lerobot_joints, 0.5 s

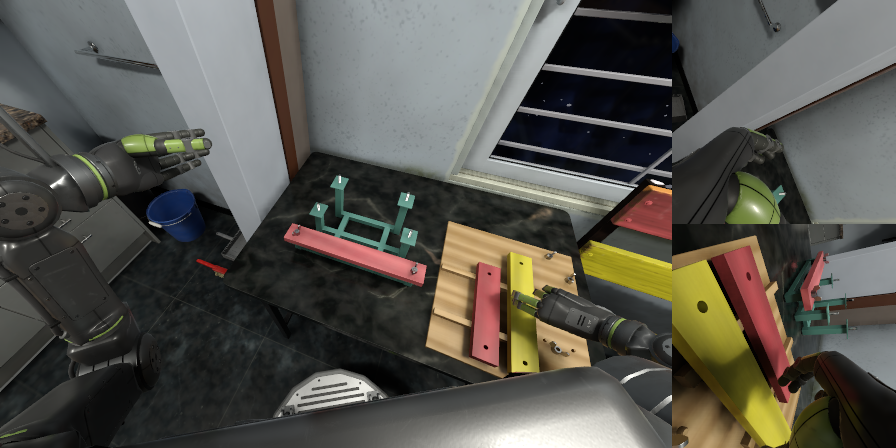R joints -52 31 48 106 101 -51 -120, 239 -516 78, 54 -33 -77, 53 85 1, 67, tips 15 6 124, 24 88 126, 6 88 125, -10 40 66, -21 39 60. L joints 29 18 9 133 50 -91 101, 475 154 433, 36 -93 -11, -84 -37 40, 96, tips 15 12 123, 21 -106 124, 4 -106 125, -13 -107 122, -28 -104 102. Torso joints 454. Base. Head -8 52. Camera 95 -12 666, 61 -9 -79, -14 -99 0
{"right_j1.pos": -51.9, "right_j2.pos": 31.3, "right_j3.pos": 47.7, "right_j4.pos": 105.9, "right_j5.pos": 100.9, "right_j6.pos": -51.5, "right_j7.pos": -120.0, "right_grip.pos": 69, "right_thumb_x.pos": 15.1, "right_thumb_y.pos": 6.2, "right_thumb_z.pos": 124.4, "right_index_x.pos": 23.6, "right_index_y.pos": 87.6, "right_index_z.pos": 125.6, "right_middle_x.pos": 6.3, "right_middle_y.pos": 87.8, "right_middle_z.pos": 125.1, "right_ring_x.pos": -10.2, "right_ring_y.pos": 40.1, "right_ring_z.pos": 66.1, "right_little_x.pos": -21.2, "right_little_y.pos": 38.8, "right_little_z.pos": 59.6, "left_j1.pos": 29.4, "left_j2.pos": 17.6, "left_j3.pos": 8.8, "left_j4.pos": 132.7, "left_j5.pos": 50.3, "left_j6.pos": -91.3, "left_j7.pos": 100.8, "left_grip.pos": 100, "left_thumb_x.pos": 15.0, "left_thumb_y.pos": 12.0, "left_thumb_z.pos": 123.1, "left_index_x.pos": 21.1, "left_index_y.pos": -105.6, "left_index_z.pos": 124.2, "left_middle_x.pos": 4.0, "left_middle_y.pos": -106.2, "left_middle_z.pos": 125.3, "left_ring_x.pos": -12.6, "left_ring_y.pos": -106.9, "left_ring_z.pos": 121.5, "left_little_x.pos": -28.2, "left_little_y.pos": -104.4, "left_little_z.pos": 102.2, "t1.pos": 454.3, "forward.pos": 0.0, "left.pos": 0.0, "turn_left.pos": 0.0, "pan.pos": -8.1, "tilt.pos": 52.0}

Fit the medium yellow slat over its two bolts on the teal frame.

{"right_j1.pos": -47.6, "right_j2.pos": 29.8, "right_j3.pos": 42.8, "right_j4.pos": 100.5, "right_j5.pos": 100.1, "right_j6.pos": -50.8, "right_j7.pos": -125.5, "right_grip.pos": 69, "right_thumb_x.pos": 15.1, "right_thumb_y.pos": 6.4, "right_thumb_z.pos": 124.3, "right_index_x.pos": 23.6, "right_index_y.pos": 87.4, "right_index_z.pos": 125.6, "right_middle_x.pos": 6.3, "right_middle_y.pos": 87.6, "right_middle_z.pos": 125.1, "right_ring_x.pos": -10.3, "right_ring_y.pos": 40.2, "right_ring_z.pos": 66.1, "right_little_x.pos": -21.6, "right_little_y.pos": 38.8, "right_little_z.pos": 59.7, "left_j1.pos": 29.4, "left_j2.pos": 17.5, "left_j3.pos": 8.8, "left_j4.pos": 132.7, "left_j5.pos": 50.3, "left_j6.pos": -91.3, "left_j7.pos": 100.8, "left_grip.pos": 100, "left_thumb_x.pos": 15.0, "left_thumb_y.pos": 11.9, "left_thumb_z.pos": 123.1, "left_index_x.pos": 21.1, "left_index_y.pos": -105.6, "left_index_z.pos": 124.2, "left_middle_x.pos": 4.0, "left_middle_y.pos": -106.2, "left_middle_z.pos": 125.3, "left_ring_x.pos": -12.6, "left_ring_y.pos": -106.9, "left_ring_z.pos": 121.5, "left_little_x.pos": -28.2, "left_little_y.pos": -104.4, "left_little_z.pos": 102.2, "t1.pos": 454.2, "forward.pos": 0.2, "left.pos": 0.0, "turn_left.pos": 0.0, "pan.pos": -8.1, "tilt.pos": 52.0}
